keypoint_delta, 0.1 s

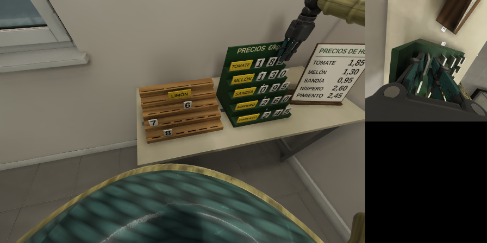R 521 352 689, 0 100 -1, 21 -1 -98, 20. Base. Head 18 53. Camera 601, 0 80 60, 100 0 0

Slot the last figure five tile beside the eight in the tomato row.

R500479498 B500500500 E500500
